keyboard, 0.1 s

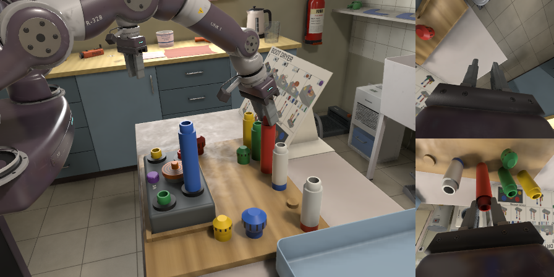R 136 349 774, 32 93 20, -55 1 83, 29. L -263 286 1060, 0 100 0, -79 -1 61, 30. Base. Camera 538, -3 46 89, 100 7 0

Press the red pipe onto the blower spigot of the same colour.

R> a4 r12 x11
